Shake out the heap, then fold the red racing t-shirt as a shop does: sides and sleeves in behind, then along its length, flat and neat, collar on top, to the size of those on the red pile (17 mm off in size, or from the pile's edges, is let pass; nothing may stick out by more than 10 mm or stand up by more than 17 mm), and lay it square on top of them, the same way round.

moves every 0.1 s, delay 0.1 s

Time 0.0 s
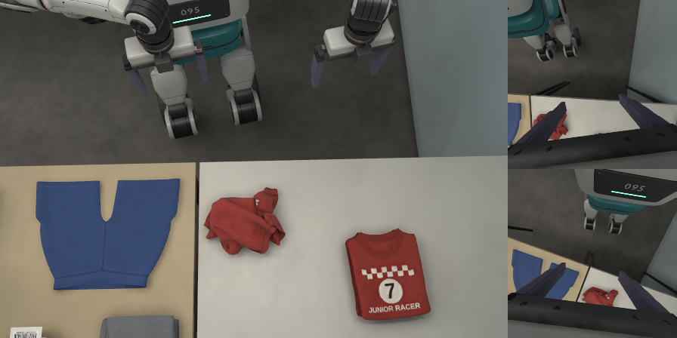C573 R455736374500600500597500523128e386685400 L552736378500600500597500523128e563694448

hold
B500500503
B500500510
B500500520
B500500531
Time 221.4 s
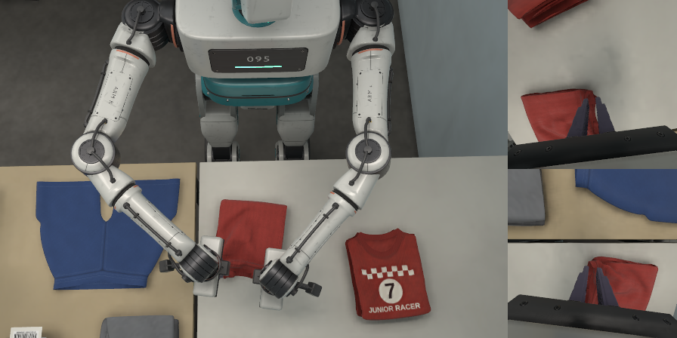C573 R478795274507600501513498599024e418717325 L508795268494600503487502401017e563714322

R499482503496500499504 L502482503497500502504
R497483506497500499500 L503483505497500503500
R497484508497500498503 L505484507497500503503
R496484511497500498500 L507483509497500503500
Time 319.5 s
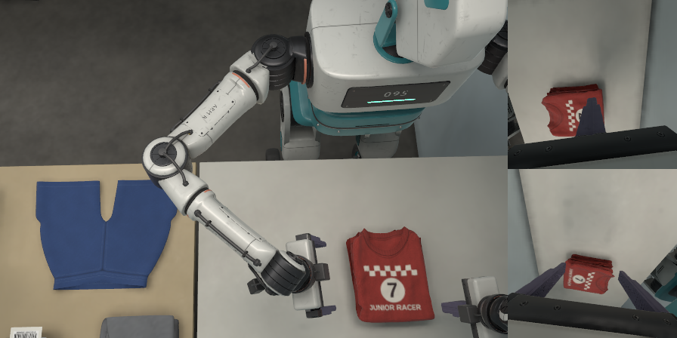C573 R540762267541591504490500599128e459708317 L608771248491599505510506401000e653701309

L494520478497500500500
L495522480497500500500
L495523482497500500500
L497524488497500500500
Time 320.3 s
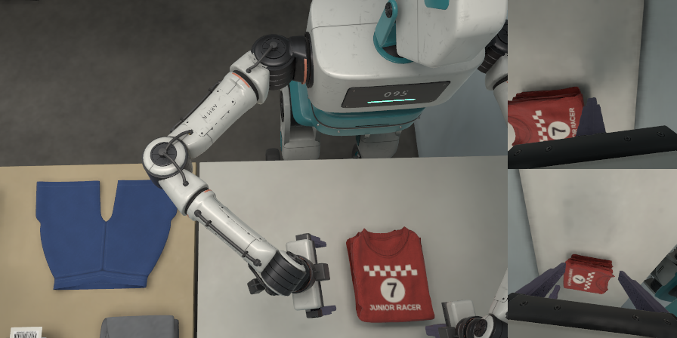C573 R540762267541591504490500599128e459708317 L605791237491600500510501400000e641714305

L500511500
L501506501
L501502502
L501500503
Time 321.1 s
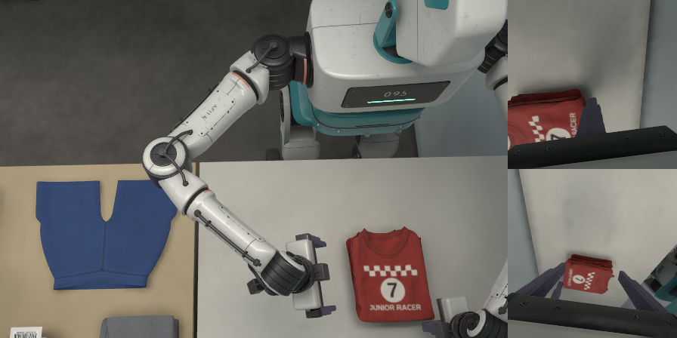C573 R540762267541591504490500599128e459708317 L605794239492600499510500401000e644715306

L501500506e509495503
L501500505e508497503
L501501504e506498501
L501500503e504498502
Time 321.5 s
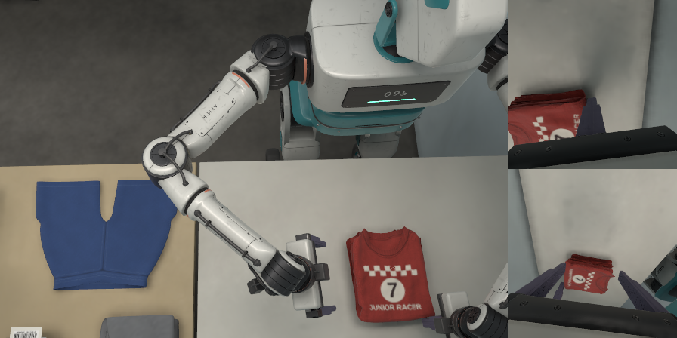C573 R540762267541591504490500599128e459707317 L605794242492600499510500401000e648713307

L501500502
L500500501
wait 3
L500500501
L500500502
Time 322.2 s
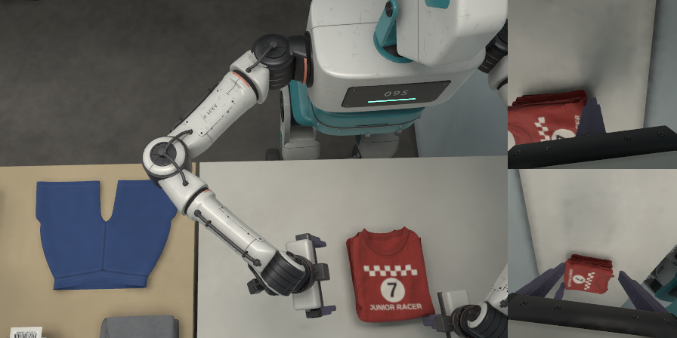C573 R540762267541591504490500599128e459707317 L606794242492600499510500401000e648713307

hold
L500500502
L500500503
hold
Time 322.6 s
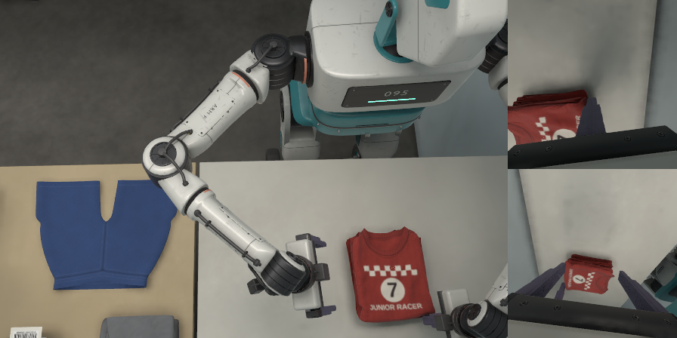C573 R540762267541591504490500599128e459707317 L606794243492600499510500401000e649713307

L501500501
hold
hold
hold
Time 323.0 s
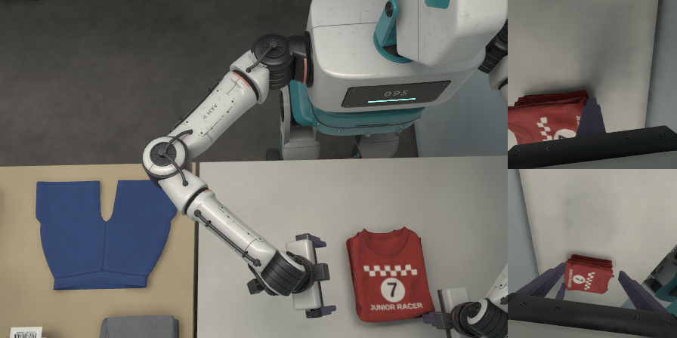C573 R540762267541591504490500599128e459707317 L606794244492600499510500401000e650713307

hold
L500500495
L500499490
L500497489
L500493490
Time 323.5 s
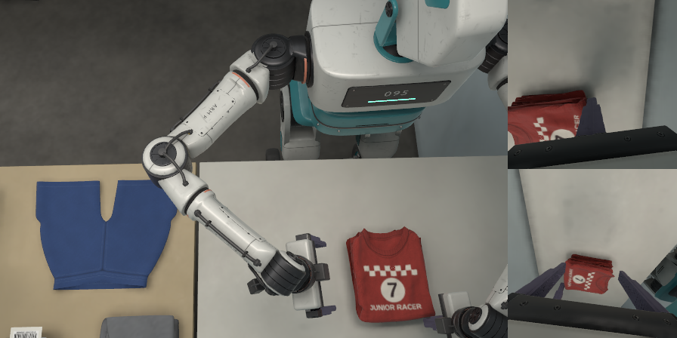C573 R540762267541591504490500599128e459707317 L606794240492600499510500401000e646714306

L501483494
L502473497499499500519
L503471501500499500500
L503474504502500500540
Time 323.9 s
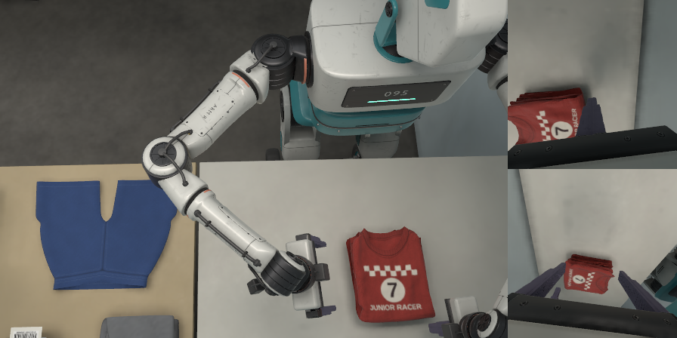C573 R540762267541591504490500599128e459707317 L607784239492600499511500401001e646709306

L503476509503501501540e506484503
L504476514503500501540
L505477517503500500523
L505479520503500500523
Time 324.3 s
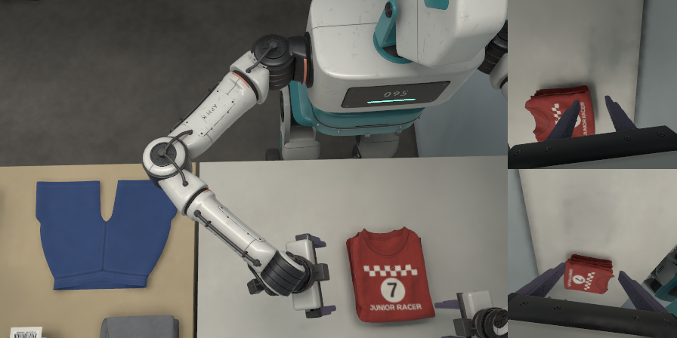C573 R540762267541591504490500599128e459708317 L608773244491600503510504401064e651703308

L505481520503500500500
L505482520503500500514
L504485521504500501500
L504486523504501501514
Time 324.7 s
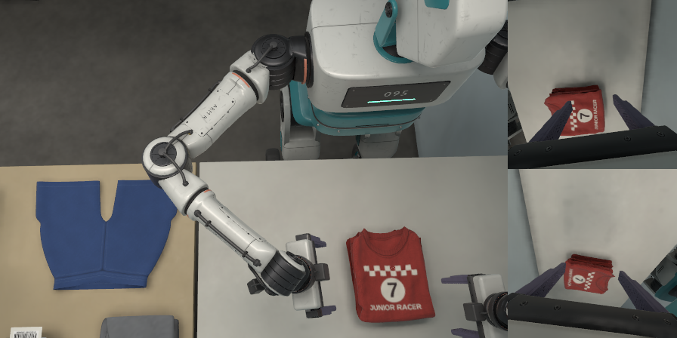C573 R540762267541591504490500599128e459708317 L610765254490599507510508401098e658698311

L504487524505501500500
L504488525505500500511e513491509
L504491524504500501500e513491508
L503493521503500501505
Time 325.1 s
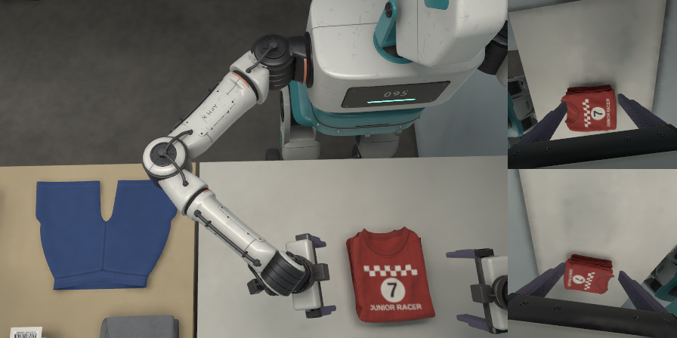C573 R540762267541591504490500599128e459708317 L612760264490599513510514401123e665694315

L502495517503500500500
L501497512
hold
L501500501501500500500
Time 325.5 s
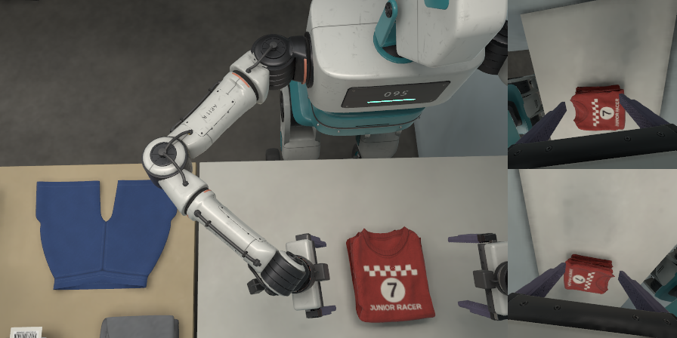C573 R540762267541591504490500599128e459708317 L613759270490598516510516402128e668694317

hold
hold
hold
hold
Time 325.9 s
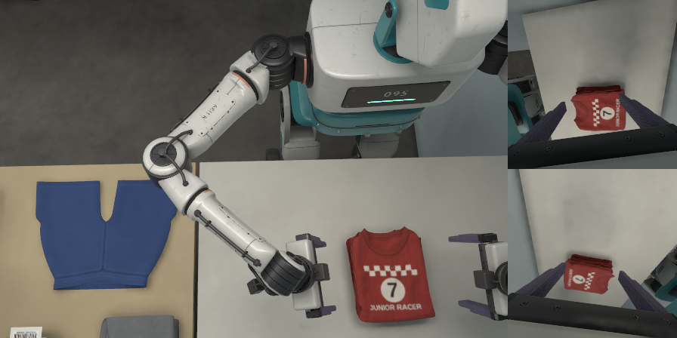C573 R540762267541591504490500599128e459708317 L613759270490598516510517402128e668694317

hold
hold
hold
hold
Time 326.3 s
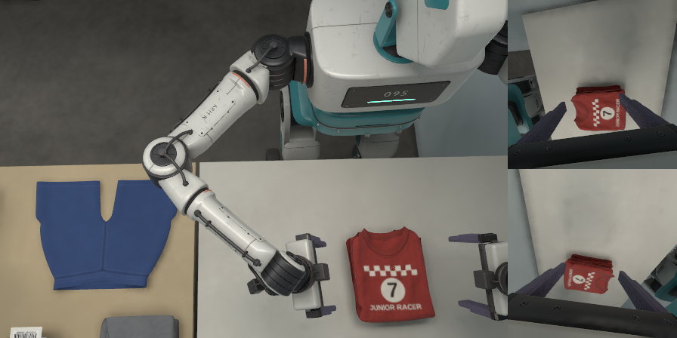C573 R540762267541591504490500599128e459708317 L613759270490598516510517402128e668694317

hold
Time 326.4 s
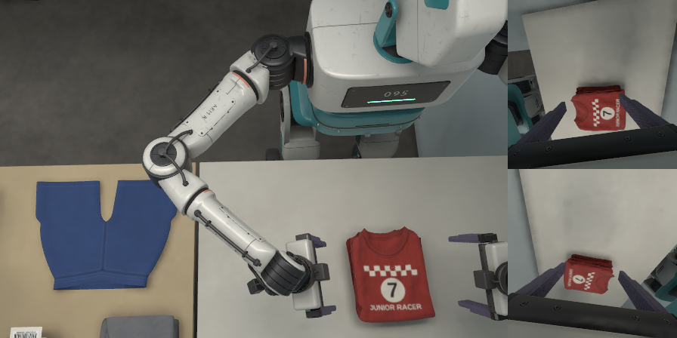C573 R540762267541591504490500599128e459708317 L613759270490598516510517402128e668694317

hold
hold
hold
hold
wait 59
done
